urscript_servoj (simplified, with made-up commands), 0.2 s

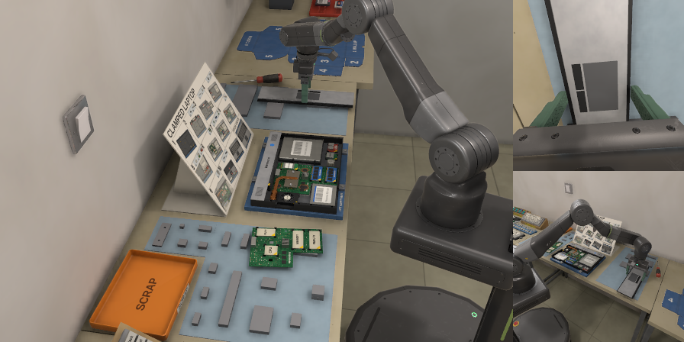R joints 27 64 47 0 70 -46, 637 -375 835, 0 0 -100, -32 95 0, 94. Torso joints 416. Base. Camera -28 1139 1744, 40 -69 -60, -87 -48 -2
servoj([0.4799, 1.1104, 0.8142, -0.0026, 1.2180, -0.8027])
rq_move(37)
set_torso([0.416])
set_base([0.000, 0.000, 0.0000])

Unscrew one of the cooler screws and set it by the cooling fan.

servoj([0.4693, 1.0670, 0.8444, -0.0020, 1.2327, -0.7227])
